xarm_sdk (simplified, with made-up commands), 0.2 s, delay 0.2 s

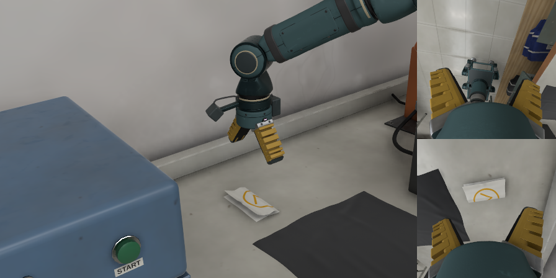R 312 -751 981, 0 0 -100, -2 -100 0, 87. L 536 -4 1039, 0 0 -100, 0 -100 0, 87. Camera 845 -53 1417, -47 -78 -42, -84 55 -7
right.set_servo_cartesian([311.8, -751.2, 980.6, 179.8, -0.1, -1.1])
right.set_gripper_position(850)
left.set_servo_cartesian([536.4, -4.1, 1039.4, -180.0, 0.0, 0.0])
left.set_gripper_position(848)

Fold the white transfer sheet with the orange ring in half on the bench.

finish()
